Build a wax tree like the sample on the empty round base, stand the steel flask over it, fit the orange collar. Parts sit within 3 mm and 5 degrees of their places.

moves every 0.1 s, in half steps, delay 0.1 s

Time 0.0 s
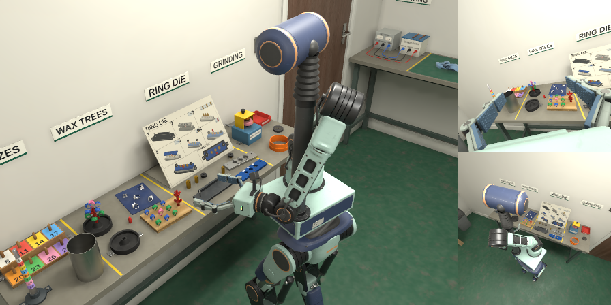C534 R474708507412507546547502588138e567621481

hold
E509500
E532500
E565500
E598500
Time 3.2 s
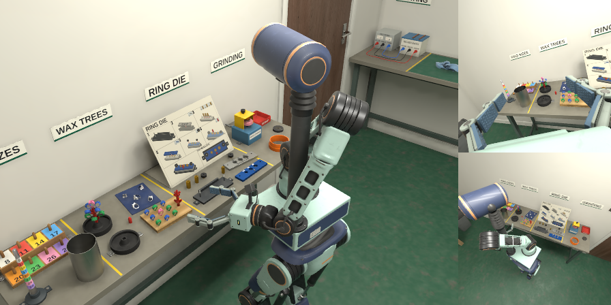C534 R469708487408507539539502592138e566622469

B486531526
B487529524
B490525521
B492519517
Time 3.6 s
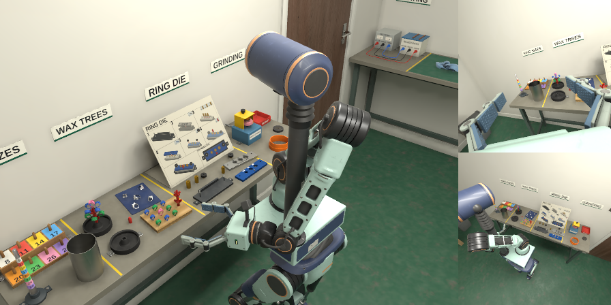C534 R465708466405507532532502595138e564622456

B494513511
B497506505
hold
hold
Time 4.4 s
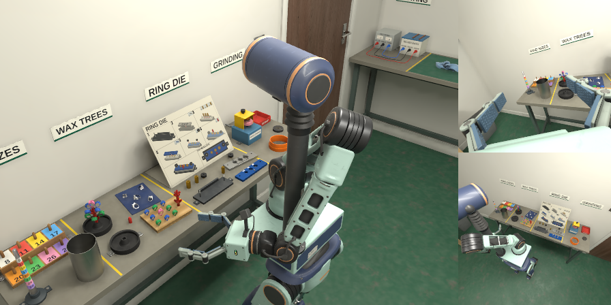C534 R464708457404507528528502596138e563622450

R500516500e500516500
R500530500e499532502
R500542500e501542498
R500550500e502550489
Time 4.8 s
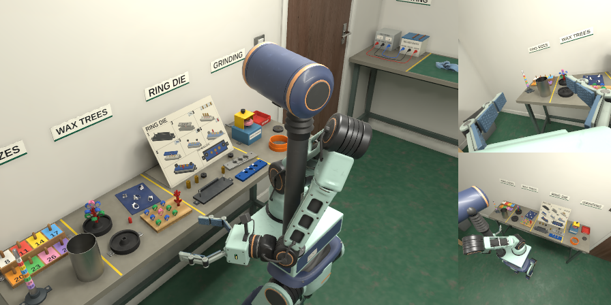C534 R464713457404507528528502596138e563626450

R500546500e501546494
R500540500e500540500
R500540500e499538502
R500538500e498538503
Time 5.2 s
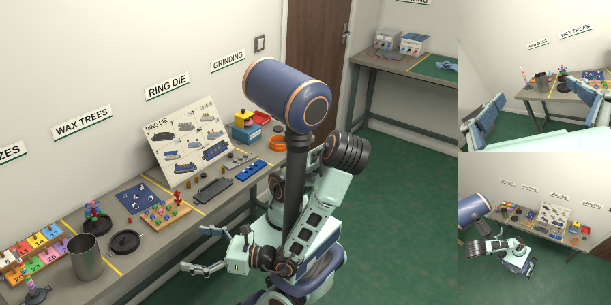C534 R464723457404507528528502596138e564636448

R500538500e498538503
R500540500e499540502
R500540500e500540500
R500536500e500536504
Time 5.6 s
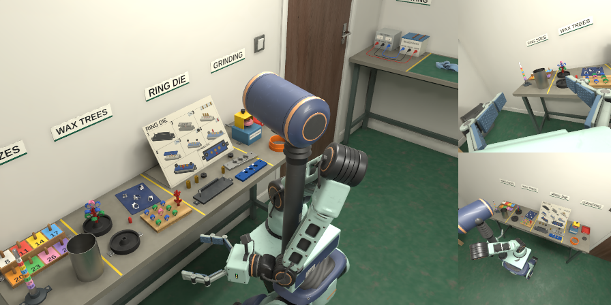C534 R464732457404507528528502596138e564645448

R500526500e496526514
Re497512512
R500502500
hold
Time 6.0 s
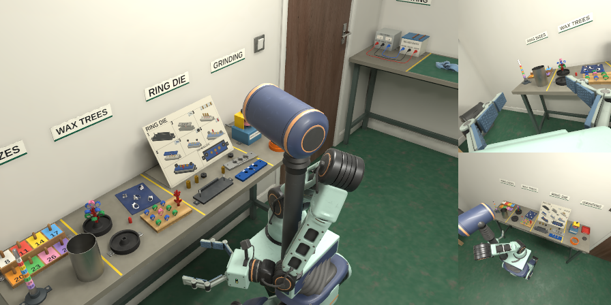C534 R464736457404507528528502596138e563651451

hold
hold
R502508489503500499460e491504492
R505516475505498499460e493512484
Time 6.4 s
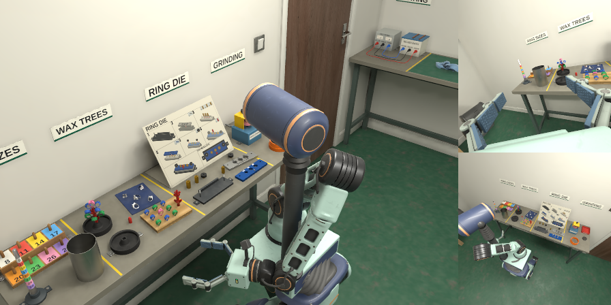C534 R464736457404507528528502596138e563650450

R514530457510498495460
R523542442514496492460
R535556430520494491460
R548566424524494487460
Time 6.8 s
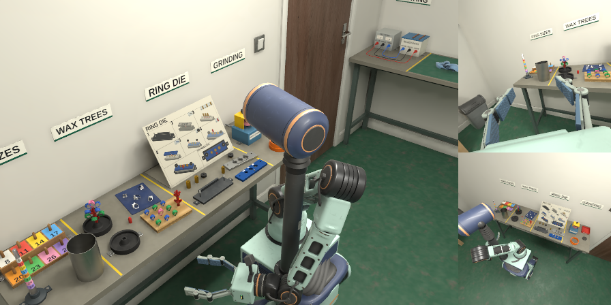C534 R468744446404508527526492596094e563655445

R559568428526494480460
R571566436525494478500
R581558446526494476500
R591548454525494473500
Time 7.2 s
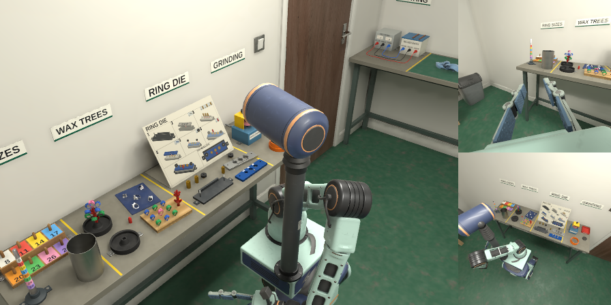C534 R482758431405517525519470593046e566663438

R598536461524492472500
R604526467523492469500
R611512474521492468500e484472519
R614500482520490467500
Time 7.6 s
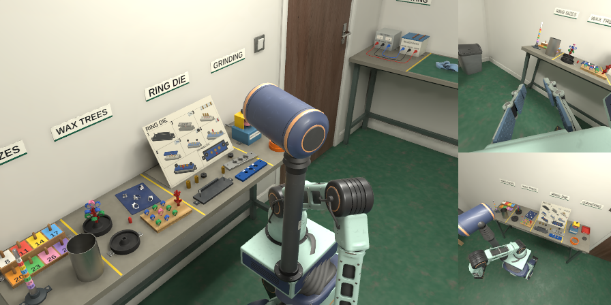C534 R505766423409532524505450587046e567663439

R614488489518488466500
R616478493516488465500
R619466497515486463500
R615458503511486462500
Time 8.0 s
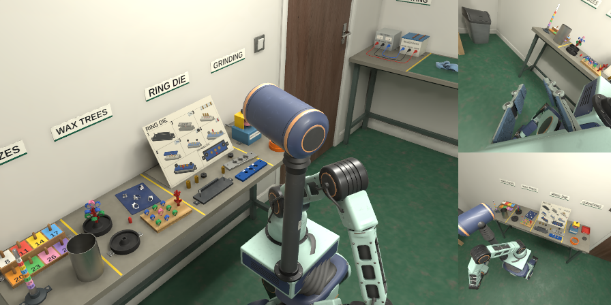C534 R530763420417552522483441579046e564654446

R613448510507486462500
R607440513505484464500
R603434515502484462500
R600428520499484460500
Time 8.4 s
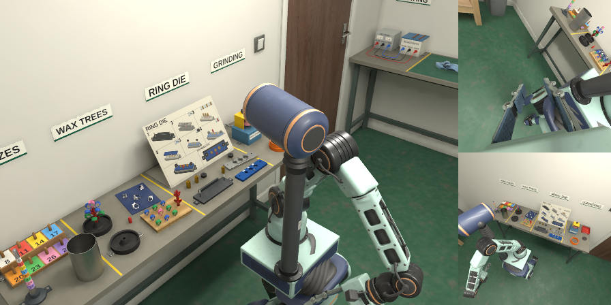C534 R555751422433572515457445572046e560643459

R592420525496486460500e455454583
R581416528494486464500e449462581
R572414527489488463500e459466596
R570410531486490461500
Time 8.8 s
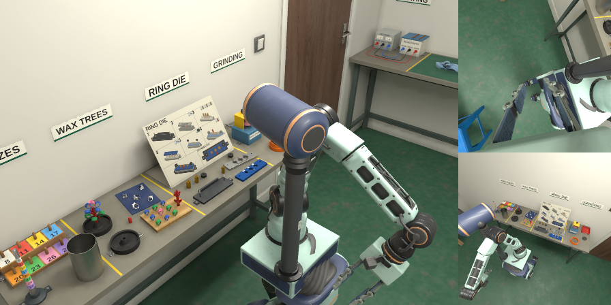C534 R575734427455589505435464567046e551634477

R563406531484492460500
R554406530483494462500
R547400531479496462500
R540400531477500461500
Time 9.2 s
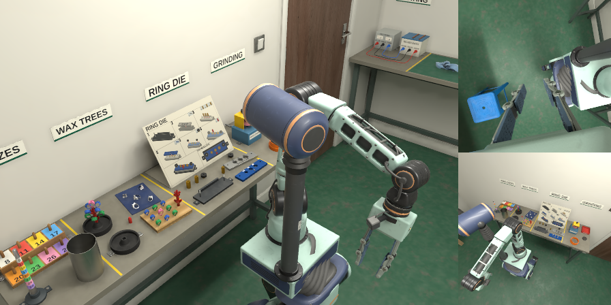C534 R588713434484598491425494565046e546629505

R534398529477504461500e476518618
R528398526476506462500e472524605
R521396524474510461500e473532600
R512398523474514461500e474538594
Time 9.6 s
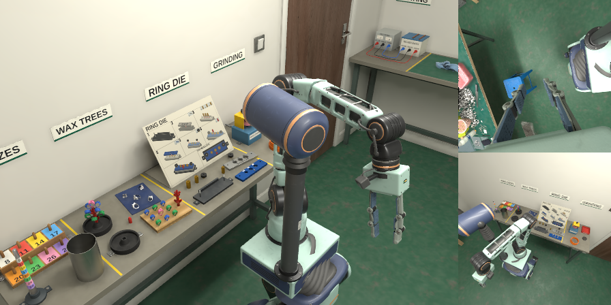C534 R595690440512595472430529565046e541633532

R507398520474516459500
R500400519474518459500
R494398517475522460500
R489400514475524460500
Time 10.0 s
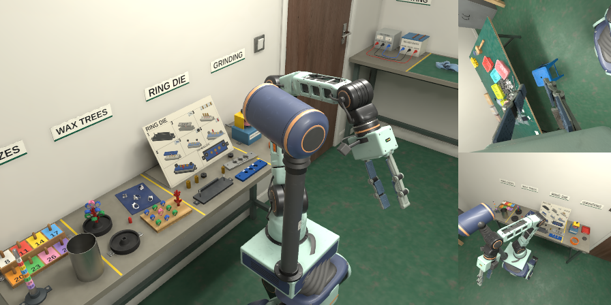C534 R596668445535579450453561564046e536642552

R483400513474524459500
R476402513475526460500
R469404512476528458500
R465408512476526458500
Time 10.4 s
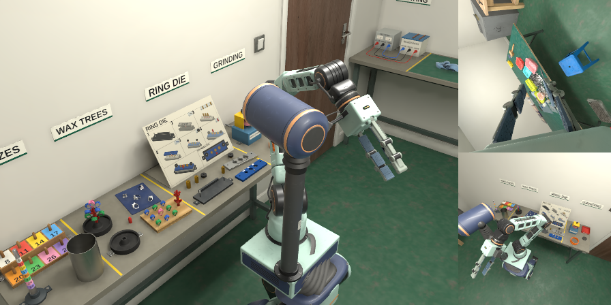C534 R592645448545555429488582556046e536653566

R461410511478526459500
R455412513478528459500
R452416513476528458500
R446418516477528456500
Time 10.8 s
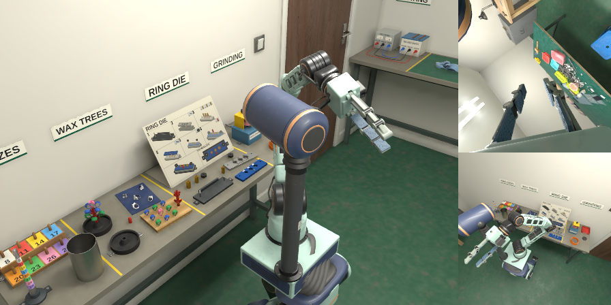C534 R582625451542527413526588540046e541663576

R443422517478528459500e543540526
R439424517476528458500e542538520
R435430519475526460500e549536515
R433434523476526462500e560532508
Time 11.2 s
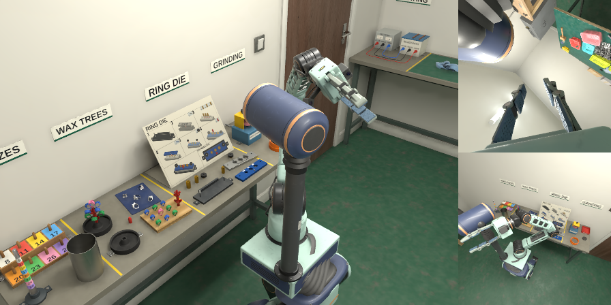C534 R569608455526499404560578516046e550672582

R443448522480524467500e559526503
R449460519483520474500e552522499
R461472514488514481500
R476484509491508488500
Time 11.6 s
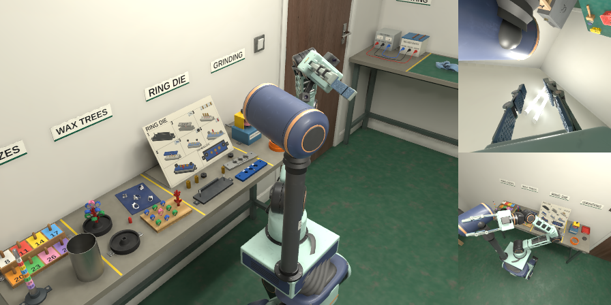C534 R557597459508481402577563494046e562678583

R491492504
R497498501498502499500
hold
hold
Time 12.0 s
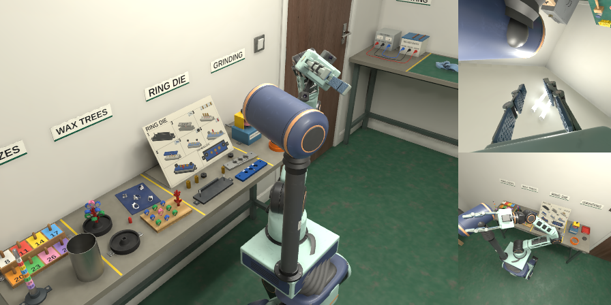C534 R555596460505478403579560491046e565679582

R491494507499502497500
R479488515498506492500
R465478528495510485500
R453470539491514480500
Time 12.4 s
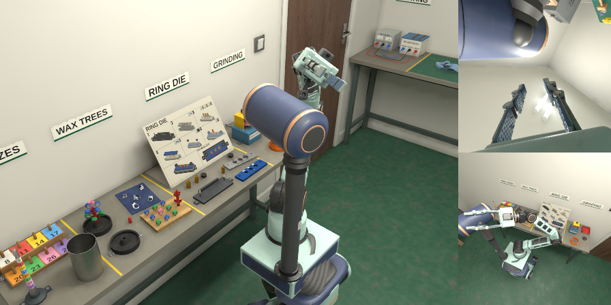C534 R551594463501477403582556487046e567679582

R436466552488520474500
R424464564485524470500
R417468572482528471500
R416476571480532474500
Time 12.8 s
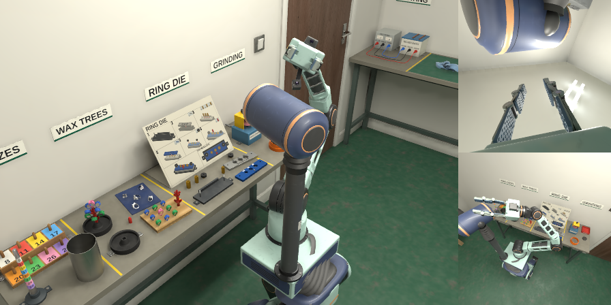C534 R537587475481469407588537470046e579682578

R412484573478536475500
R413494571477536477500
R415506568479538480500
R413516567481542481500
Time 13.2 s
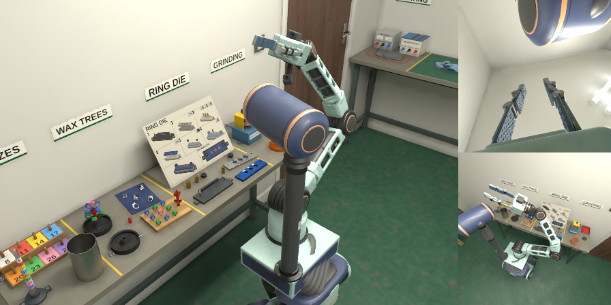C534 R518584491452461421581514443046e593684570

R414528562485542482500
R410538560485542482500
R411548559488542481500
R414556558491542480500
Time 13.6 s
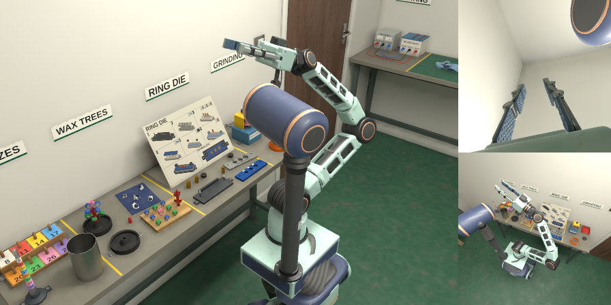C534 R499591505426461445561497421046e607684556

R418564558491540480500
R420570559492536479500
R425574560494534475500
R428576557495534474500
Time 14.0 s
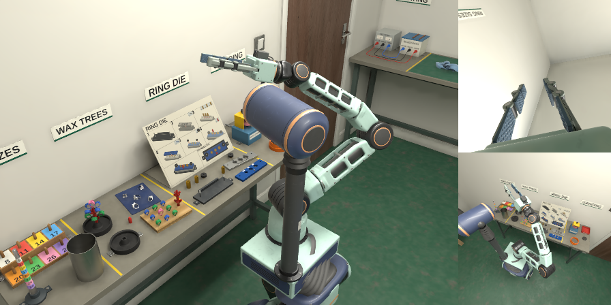C534 R481605519409471471535484408046e615679539

R430582558494534471500
R436582557492530470500
R437588558491528469500
R441590556492526467500
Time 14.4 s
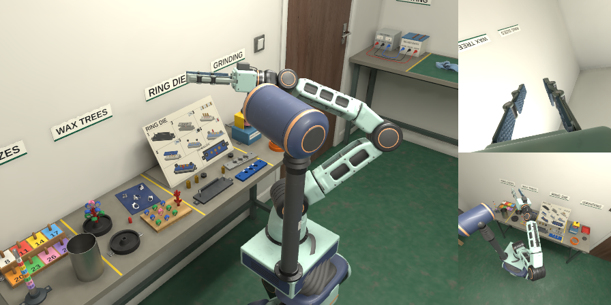C534 R466623532401491495508474404046e614669520

R445586553493524465500
R448586552492524463500
R447586550490524459500
R451582547490522459500
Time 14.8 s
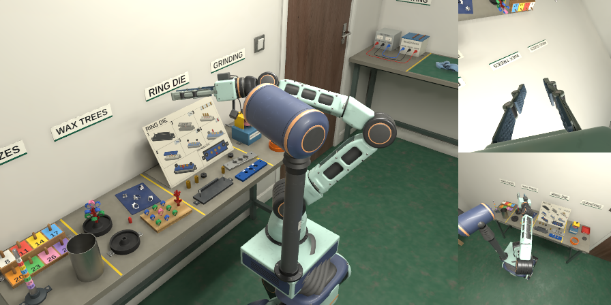C534 R454643544402518512482469406046e603654503

R453580547490520459500
R454582545491520457500
R457578540491518457500
R457578537491518457500
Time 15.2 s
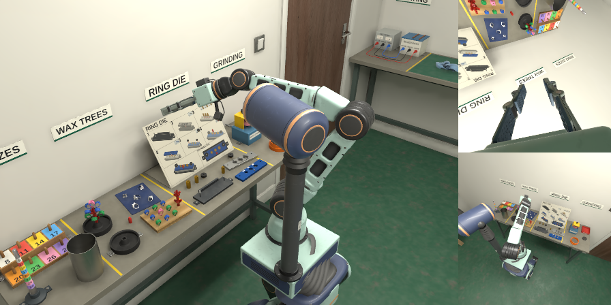C534 R444661554416549524459472413046e581639492

R456576534491516457500
R455578532492514455500
R455576524491512457500
R456574518490510459500
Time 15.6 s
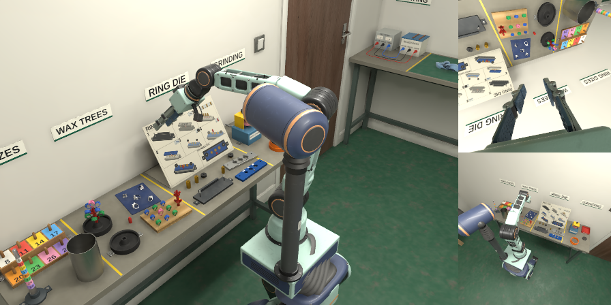C534 R435678561441576528441483421046e555630496

R455574513489504461500
R455574508485500463500
R456572499481496465500
R457570493479490469500
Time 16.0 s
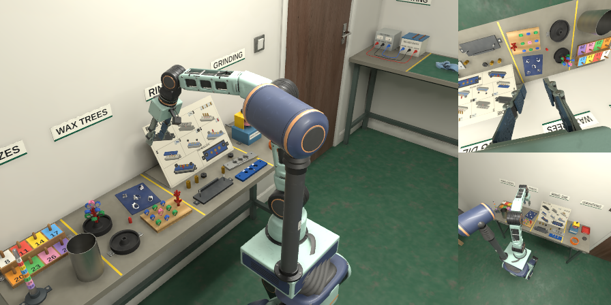C534 R425694563467592520436494424046e531630510

R464558490479488476500
R473542491480488483500
R482526491483490490500
R490516494490494494500
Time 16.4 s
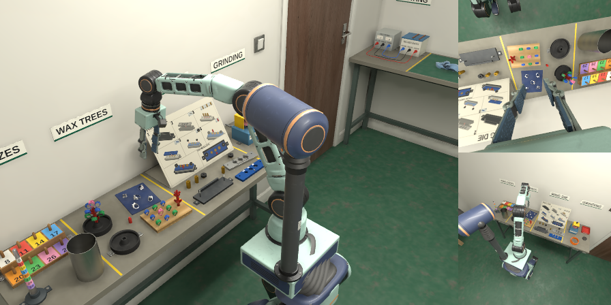C534 R418705561483599503441492419046e511636523

R495508497495496497500
hold
R500500500
hold
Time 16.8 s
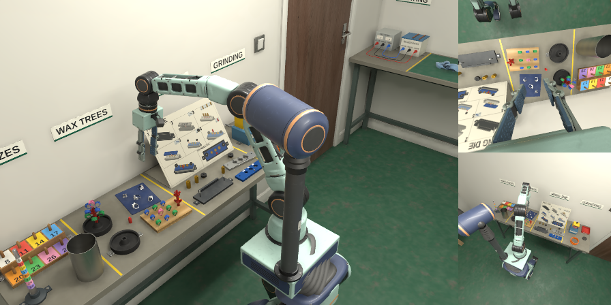C534 R417707561486599499443491418046e507638526

E499500
E485499
E460496
E428494
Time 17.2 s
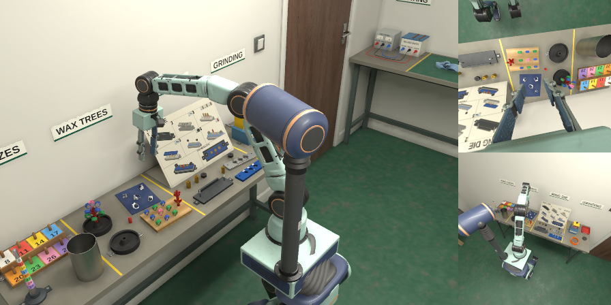C534 R417707561486599499443491418046e507638525

E397491
E372489
E356488
E350488
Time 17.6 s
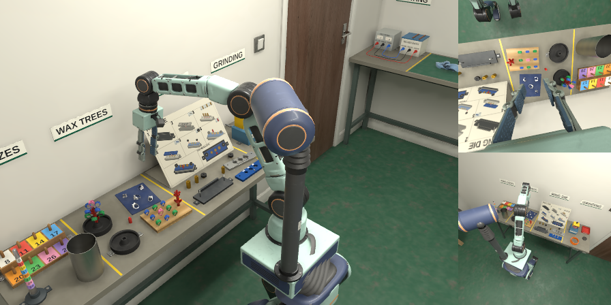C534 R417707561486599499443491418046e507638525

E355488
E371489
E394491
E426494
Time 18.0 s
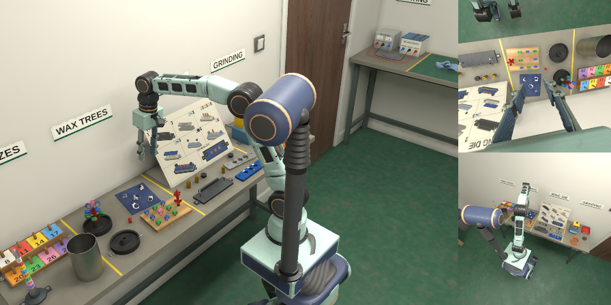C534 R417707561486599499443491418046e507638525

hold
hold
hold
hold
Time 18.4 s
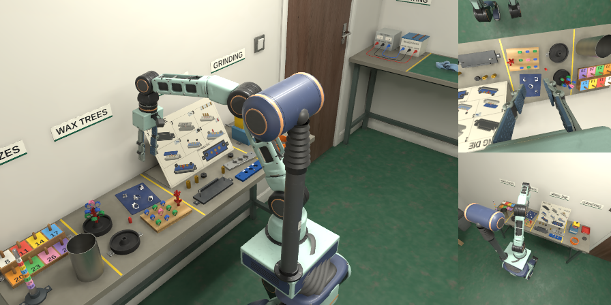C534 R417707561486599499443491418046e507638525

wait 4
R497506497499502501500
R493516493494502503500
R488528490489504505500
R483540485483506505500e498506521
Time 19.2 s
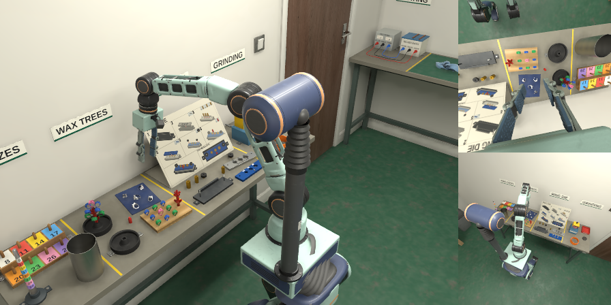C534 R416709560485599497443489419046e507638526

R481548480479508507500e498508530
R475554477474512511500e499510534
R472560471469516513500e499512537
R471560470464522515500e502514542
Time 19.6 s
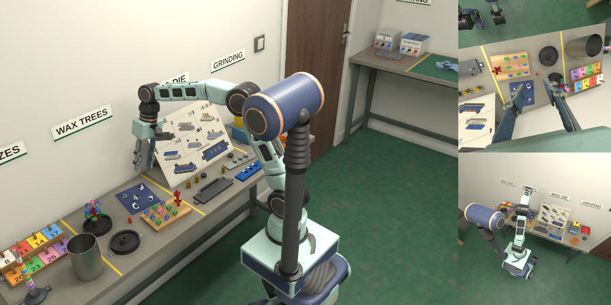C534 R412719556478596483438473426046e506640532

R470558468461528515500e507518548
R471552470459532515500e511520555
R471546475454538516500e518522560
R472536482453544514500e524524563
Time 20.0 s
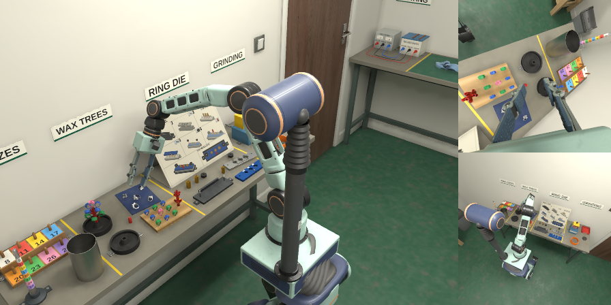C534 R405732549463585462430448451046e507644542

R475528491450548511500e532526566
R480520499449554510500e541528566
R487512512449556507500e551530565
R497506523449558504500e561532564
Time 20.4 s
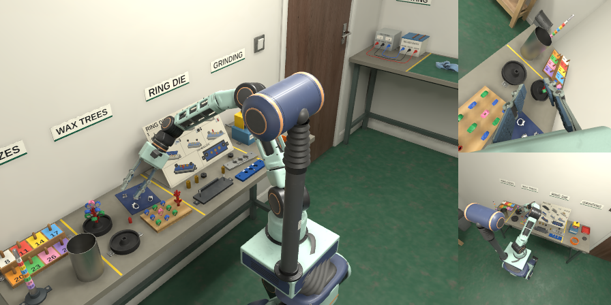C534 R399739546440565452426432501046e514649556

R505502534450560500500e568530560
R513498546455560499500e576532554
R520494559460560496500e584532547
R528492570466558493500e585530538
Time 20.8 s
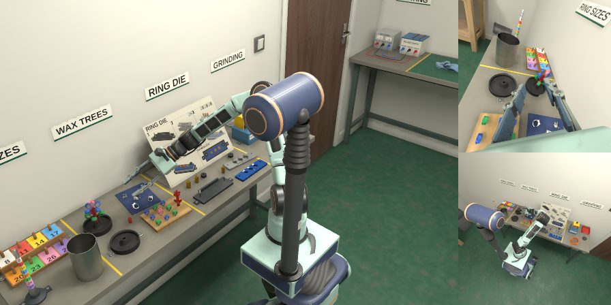C534 R400739553420548464441443556046e528656569

R539492573469556491500e586528529
R555496569471552487500e590528522
R566500555472546485500e587528514
R573502541474540484500e585526508
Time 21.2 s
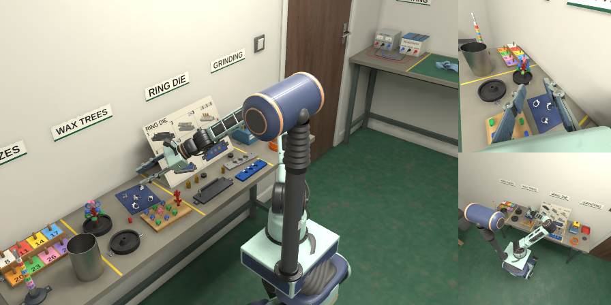C534 R409738568414549489468464588046e547662575

R579506527476534481500e581524501
R580506515476528481500e575522495
R574506502481522483500e565520493
R568506496482516484500e557518490
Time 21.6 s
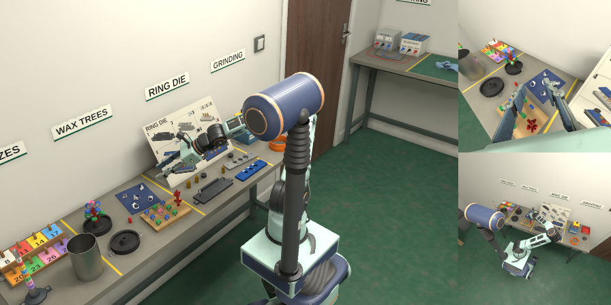C534 R426739575420559502491484598046e565668575

R561504492485512487500e550516489
R551504490489510488500e541516491
R538502491490506490500e530512494
R528502492492504491500e520508495
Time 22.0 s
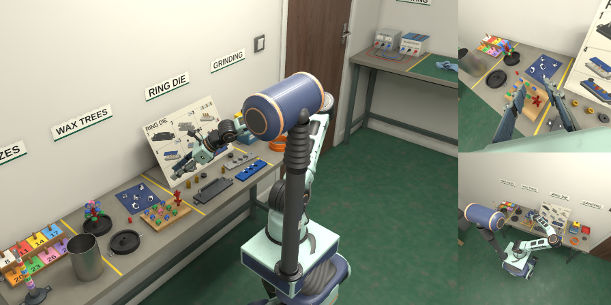C534 R440739573427568503501496600046e577671573

R517502495496502496500e511506497
hold
R501500499
hold
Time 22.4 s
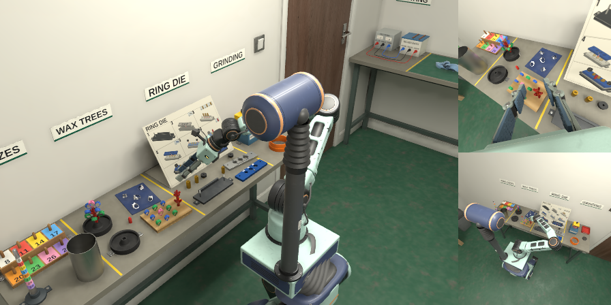C534 R445740572429571502503500600046e580672572

hold
R499514501
R499526501
R500526500
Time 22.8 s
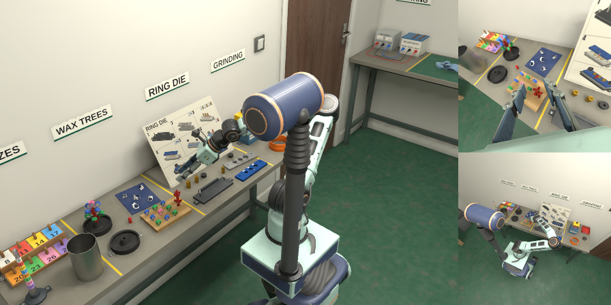C534 R445742572429571502503500600046e580672572

R501520499
R500514500
R499508501
hold
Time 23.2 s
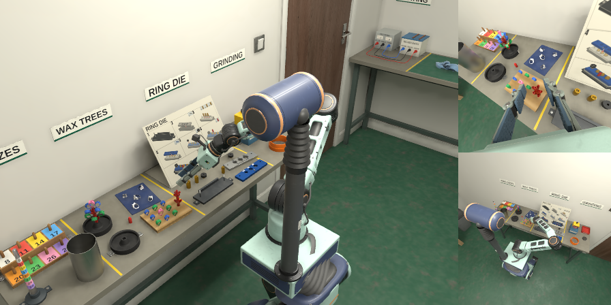C534 R444746572429570502503500600046e579672572

hold
hold
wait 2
R503522497
R503546494500502500500
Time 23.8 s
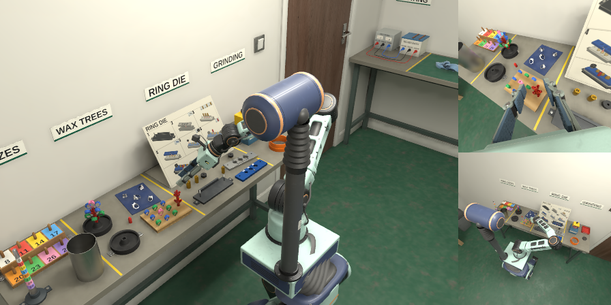C534 R445746572429570502503500600046e578672572

R494558494e467486506
R486562494499502499500e458506523
R477556497e461530537
R470544498e465542542
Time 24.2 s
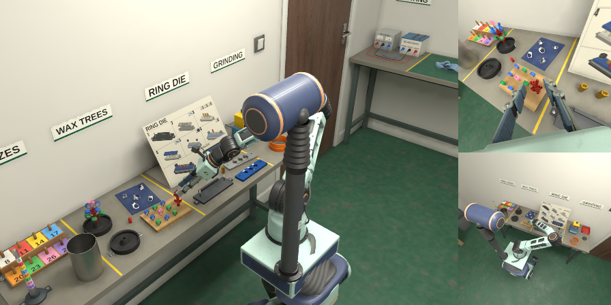C534 R443759571429571502504501600046e572671575

R476530501e474536530
R486516502e485522517
R494506500e493510507
Re497504503
